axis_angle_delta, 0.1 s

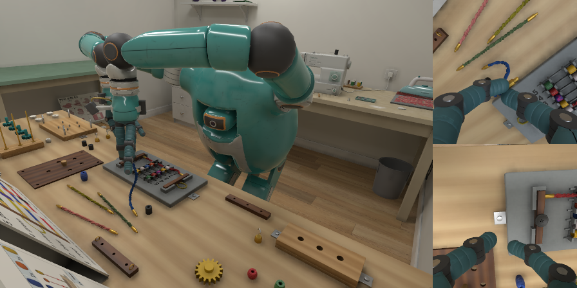R 394 -201 94, 1 10 -99, 0 99 10, 57, tips 0 -17 145, 12 103 128, -12 10 147. L 514 22 134, 5 5 -100, -70 -71 -7, 41, tips 0 5 142, 12 -4 145, -12 -103 128. Base. Camera 851 517 434, -73 -54 -42, -60 80 4

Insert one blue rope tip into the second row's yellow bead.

right position: 0.0 0.0 0.0; thumb: 0.0 0.0 0.0; index: 0.0 -0.1 0.1; middle: 0.0 0.0 0.0
left position: -2.9 0.1 -2.6; rotation: -0.57 0.82 0.04 0.2; gripper: 2.7; thumb: 0.0 -1.4 -0.9; index: 0.0 1.4 -0.7; middle: 0.0 0.0 0.0
base: 0.0 0.0 0.0
